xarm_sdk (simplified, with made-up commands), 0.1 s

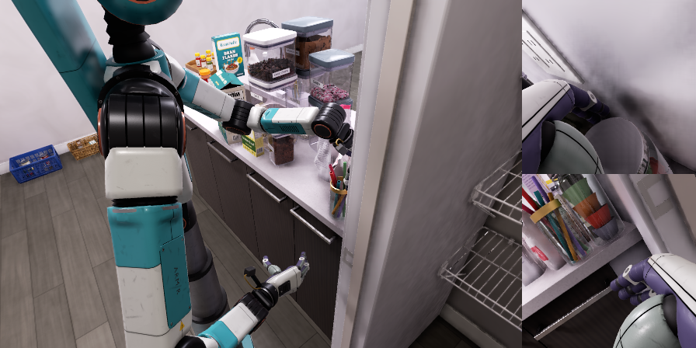R 266 -61 902, 27 91 -31, 96 -28 0, 93, tips 15 -10 122, 21 103 119, 3 105 123, -12 105 119, -29 102 98. L 526 -54 1094, -3 -14 -99, -97 25 -1, 93, tips 15 5 122, 24 -103 119, 6 -105 123, -9 -30 72, -18 -31 64. Camera 72 -610 1650, 21 78 -59, 94 -32 -9
right.set_servo_cartesian([266.1, -61.0, 902.0, 179.7, -71.9, 73.9])
right.set_gripper_position(850)
right.move_thumb(15.4, -10.1, 122.1)
right.move_index(20.8, 103.1, 118.8)
right.move_middle(3.5, 104.7, 123.5)
right.move_ring(-12.5, 105.4, 119.4)
right.move_little(-28.7, 101.9, 98.2)
left.set_servo_cartesian([525.5, -53.8, 1093.7, -179.7, -8.5, -104.5])
left.set_gripper_position(850)
left.move_thumb(15.1, 4.8, 122.1)
left.move_index(23.6, -103.0, 119.1)
left.move_middle(6.2, -104.6, 122.9)
left.move_ring(-8.5, -30.0, 72.1)
left.move_little(-18.0, -31.1, 64.4)

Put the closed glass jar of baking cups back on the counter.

right.set_servo_cartesian([266.5, -61.3, 902.0, 179.7, -71.9, 73.9])
right.move_thumb(15.3, -9.8, 122.1)
right.move_middle(3.6, 104.9, 123.4)
right.move_ring(-13.0, 105.4, 119.1)
right.move_little(-28.8, 101.9, 97.9)
left.set_servo_cartesian([525.1, -53.9, 1108.3, -179.7, -8.5, -104.5])
left.set_gripper_position(837)
left.move_thumb(15.3, 4.8, 121.8)
left.move_index(23.6, -101.6, 120.1)
left.move_middle(6.2, -102.6, 123.1)
left.move_ring(-8.5, -29.9, 76.3)
left.move_little(-17.0, -31.1, 69.4)
